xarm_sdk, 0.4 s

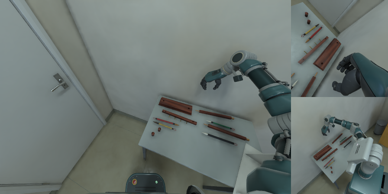R 598 -425 299, 4 -33 -94, 37 88 -29, 35, tips 15 22 124, 21 72 125, 4 72 125, -13 72 122, -28 74 110. Base. Camera 131 -5 745, 66 1 -75, 1 -100 0
arm.set_servo_cartesian([598.3, -424.8, 299.2, -162.8, 9.1, 159.9])
arm.set_gripper_position(309)
arm.move_thumb(14.8, 21.9, 124.2)
arm.move_index(20.5, 71.7, 125.2)
arm.move_middle(3.8, 71.8, 125.5)
arm.move_ring(-12.8, 72.4, 121.8)
arm.move_little(-27.6, 74.2, 109.5)
base.move(0.0, 0.0, 0.0)

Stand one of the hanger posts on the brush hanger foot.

arm.set_servo_cartesian([595.8, -455.1, 244.4, -164.6, 15.1, 146.6])
arm.move_thumb(14.9, 22.0, 124.2)
arm.move_index(20.2, 71.4, 125.0)
arm.move_middle(3.9, 71.4, 124.8)
arm.move_ring(-12.8, 72.3, 121.8)
arm.move_little(-27.7, 74.4, 109.5)
base.move(0.5, 0.1, 0.0)
